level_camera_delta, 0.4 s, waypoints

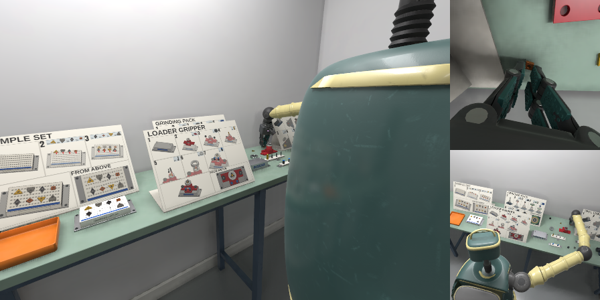R 267 360 1398, -8 94 32, -97 0 -25, 12. Base. Camera 1276, -1 28 96, 100 2 0

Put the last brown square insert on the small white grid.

R516365450500504501497 B500500500
